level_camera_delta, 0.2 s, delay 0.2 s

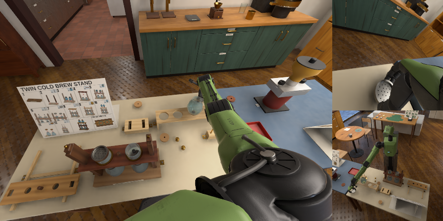R 250 673 637, -9 99 -11, 63 14 77, 51, tips 15 10 124, 24 76 125, 6 76 125, -10 40 60. Base. Head -25 52. Camera 685, 0 79 61, 100 0 0

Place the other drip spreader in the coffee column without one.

R483471502499500500485t501514499i499492499m500493498r500501497 B500500500
